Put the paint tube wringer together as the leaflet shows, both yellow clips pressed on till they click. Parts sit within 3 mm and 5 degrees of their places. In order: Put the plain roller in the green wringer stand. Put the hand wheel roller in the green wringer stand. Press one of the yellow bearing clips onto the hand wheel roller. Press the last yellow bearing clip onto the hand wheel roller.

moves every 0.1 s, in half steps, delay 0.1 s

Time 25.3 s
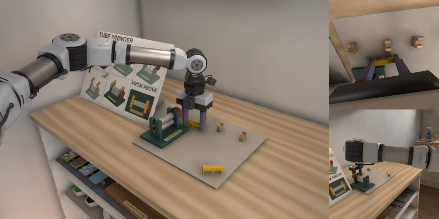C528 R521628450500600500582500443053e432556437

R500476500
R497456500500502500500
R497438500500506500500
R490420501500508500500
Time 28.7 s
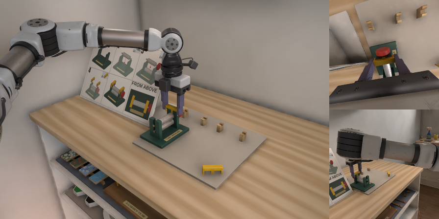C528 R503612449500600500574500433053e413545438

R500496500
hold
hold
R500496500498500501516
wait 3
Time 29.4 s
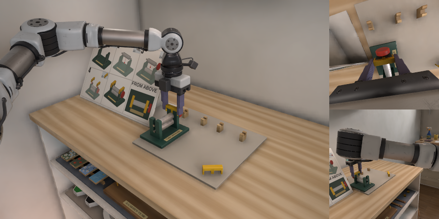C528 R503612449500600500574500433053e413545438

hold
hold
hold
hold
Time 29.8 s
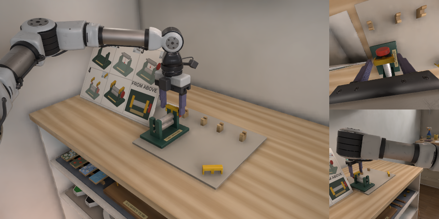C528 R503611449499600499574500433069e413545438

R500490500500500500509
R502478496
R509466482
R517462462500496500500
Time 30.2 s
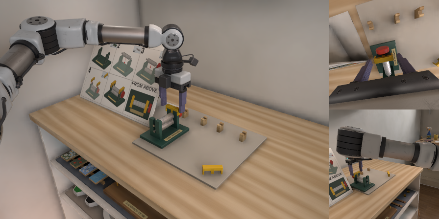C528 R504607447499600499574500433078e414543438

R529472436500486500500
R538488415500476500500e533488493
R542494407500468500500e540490492
R543496406500462500500
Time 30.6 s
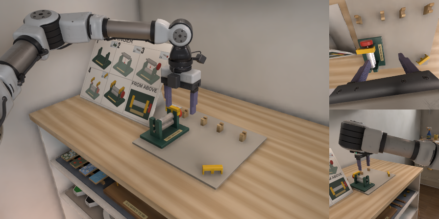C528 R510603433499600499582500443078e418540436

R543498406500460500500
R543502406500462500500
R542504407500462500500
R542508407499460498500
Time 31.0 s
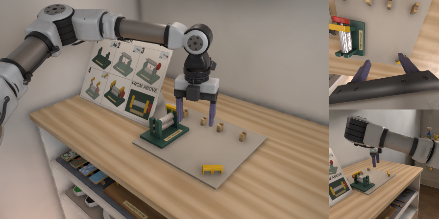C528 R519603412499600500595501469078e429536433

R540524414500460497500
R535542423502464499500
R524556445500476500500
R514558470500486500500
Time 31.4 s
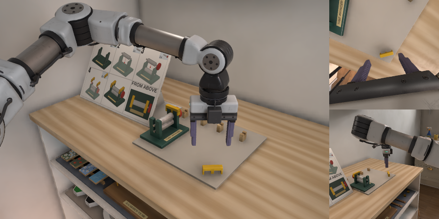C528 R527611393500600500600500498078e445537428

R505544488
R502524496
R500510500499500498500
hold
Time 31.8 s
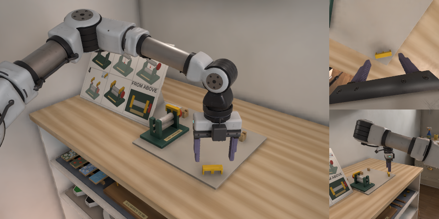C528 R528618392500600500600500501078e447539428

hold
hold
hold
R498514501500502500500
R496528501
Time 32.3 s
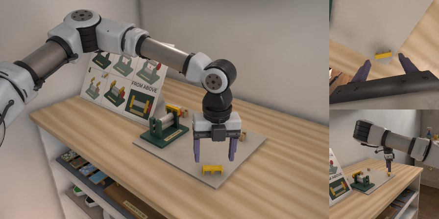C528 R528619392500600500600500501078e447540428

R497536500
R499534498500502500500
R500528500
R500522500
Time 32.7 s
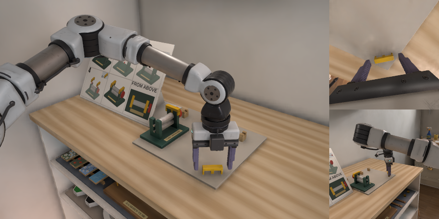C528 R527626392500600500600500500078e447543428

R500514500
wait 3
R500500500500500500460
R500500500500500500460
R500500500500500500460
hold
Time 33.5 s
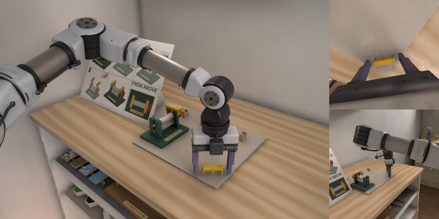C528 R527628392500600500600500499078e448545429

hold
R500500500500500500460
R500500500500500500490
R500500500500500500490
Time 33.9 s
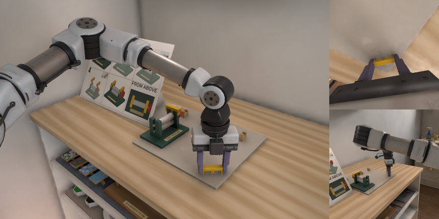C528 R527628392500600500600500499053e448545429

R500500500500500500490
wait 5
R500486500
R500470500
R494446505500506500500
R486424514500516500500
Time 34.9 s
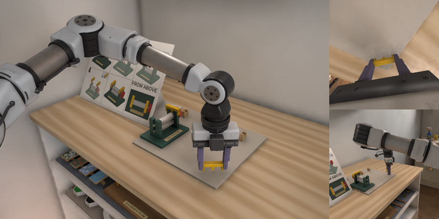C528 R527624392500600500600500499053e447543428

R472416532500526500500
R455422549500536503500
R439442565500540503500
R430462572500540500500e409498525
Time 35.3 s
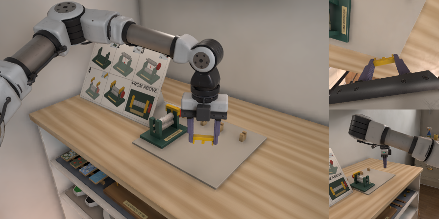C528 R518605402500600500596500473053e433534431

R427480578500540500500
R424494580500540500500
R424500580500540500500
R425502579501538502500
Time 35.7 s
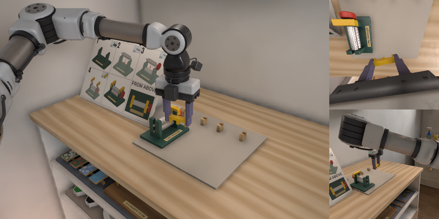C528 R502603420501600500584499445053e412536436

R433506573501530502500
R444510561500518500500
R464512538500508500500
R483514517
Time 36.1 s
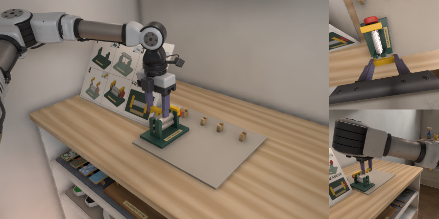C528 R490604433501600500574499433053e398539436

hold
hold
R500500500
hold
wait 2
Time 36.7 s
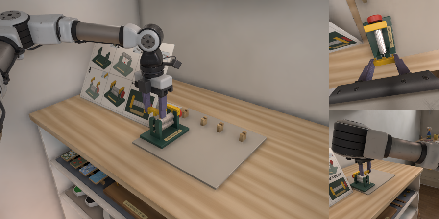C528 R489606433501600500574499433053e398540436

R498506501498500501500
R497512503497500503500
R498516501
R500516500
R500516500
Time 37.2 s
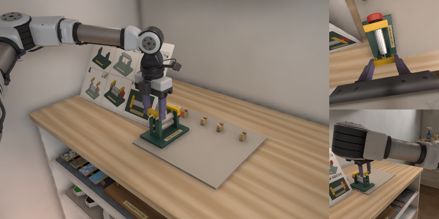C528 R489608434499600498574499433053e398541437

R500518500
R500520500
R499518498
R500518500
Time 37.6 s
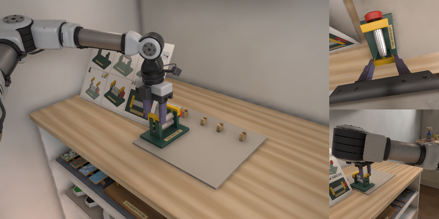C528 R489612434499600499574499433053e398543437

R500524500
R500528500
R500530500
hold
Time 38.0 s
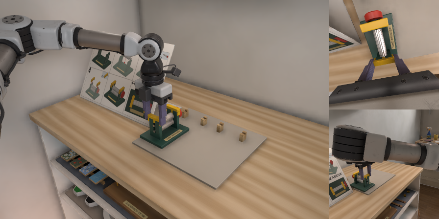C528 R489612434500600499574500433053e399543437

hold
R500520500
R500508500
R500502500
R500496500
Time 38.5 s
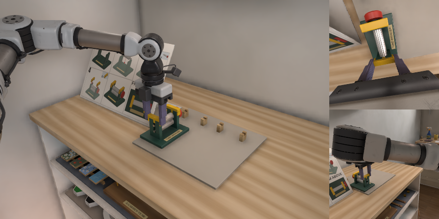C528 R489612434500600499574500433053e398543437

hold
hold
hold
R500496500498500501516
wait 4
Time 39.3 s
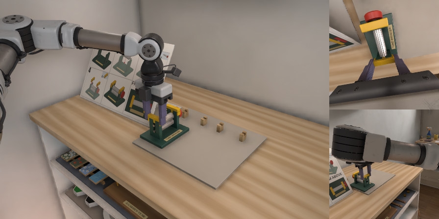C528 R489612434500600499574500433053e398543437

hold
hold
hold
hold
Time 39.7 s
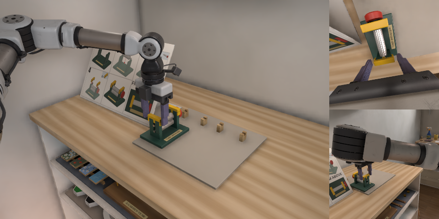C528 R489611434499600499574500433069e398542437

R500488500500500500540
R500472500500500500540
R499446498500500500540
R495426497500500500540
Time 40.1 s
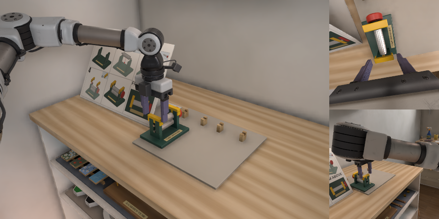C528 R489605434500600499574499433080e398539436

R482418481500500500530
R467424465
R458444457e466484487
R459464458e467516499
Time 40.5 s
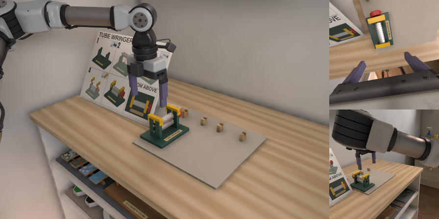C528 R484590428500600499574499433109e394532433

R473482471e479522502
R486494483e490508501
R495498494e497502500
R499500498
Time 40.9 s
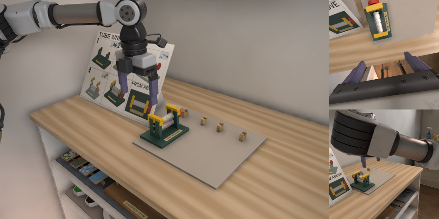C528 R478586423500600499574500433110e388535433

hold
R500500500
hold
hold
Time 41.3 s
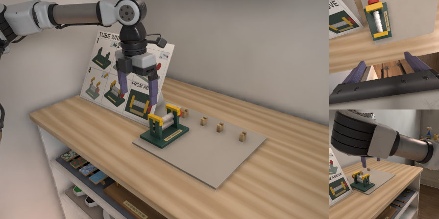C528 R478586423500600499574499433110e388535433

hold
hold
hold
hold
